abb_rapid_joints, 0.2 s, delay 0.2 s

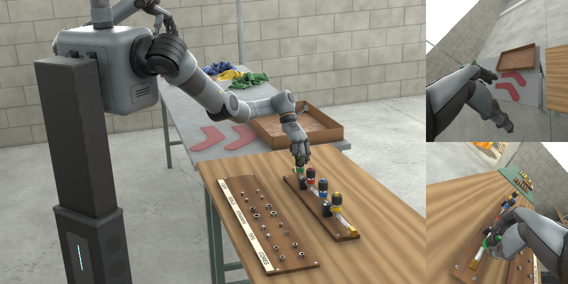R joints 39 12 -8 41 -9 -104 132, 578 -374 103, 0 0 -100, -59 -80 1, 39, tips 17 19 124, 26 75 124, 6 74 125, -13 40 66. L joints 48 66 -19 123 63 -98 51, 561 230 530, 0 0 -100, -100 0 0, 96, tips 17 13 122, 29 -106 123, 6 -107 125, -18 -107 121. Torso joints 875. Base. Camera -1036 -1279 841, 73 59 -34, 61 -79 -7
T_ROB_R: MoveAbsJ [39.2,11.7,-7.7,41.0,-9.4,-103.9,131.9], vmax, fine, tool0;
T_ROB_R: g_MoveTo 39.3;
T_ROB_R: Set_thumb [16.6,18.8,123.9];
T_ROB_R: Set_index [26.1,74.5,124.2];
T_ROB_R: Set_middle [5.6,74.5,124.9];
T_ROB_R: Set_ring [-13.1,40.3,66.5];
T_ROB_L: MoveAbsJ [48.1,66.4,-19.4,123.3,63.1,-97.6,51.3], vmax, fine, tool0;
T_ROB_L: g_MoveTo 96.0;
T_ROB_L: Set_thumb [17.0,12.7,122.0];
T_ROB_L: Set_index [29.1,-106.0,123.5];
T_ROB_L: Set_middle [5.6,-106.9,124.6];
T_ROB_L: Set_ring [-18.0,-107.0,121.0];
Set_torso [875.3];
Set_base [0.0,0.0,0.0];

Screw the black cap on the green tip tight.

T_ROB_R: MoveAbsJ [18.9,20.8,-19.1,72.6,-11.4,-89.2,97.3], vmax, fine, tool0;
T_ROB_R: g_MoveTo 39.5;
T_ROB_R: Set_thumb [16.5,18.8,123.9];
T_ROB_R: Set_index [25.7,74.5,124.2];
T_ROB_R: Set_middle [5.6,74.4,124.9];
T_ROB_R: Set_ring [-13.3,40.6,66.4];
T_ROB_L: MoveAbsJ [48.4,66.2,-19.7,123.0,63.0,-97.6,51.2], vmax, fine, tool0;
